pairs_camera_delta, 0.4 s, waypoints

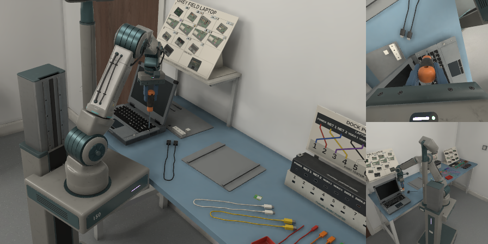R -145 -106 1846, -8 89 45, -92 11 -37, 31. Base. Camera 1013, 8 -87 -48

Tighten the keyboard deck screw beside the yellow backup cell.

position x=+6 y=+3 z=+2 rotation rx=-4.7 ry=+48.1 rz=+26.3 grip=-10 | base forward=+0 left=+0 turn_left=+0.0
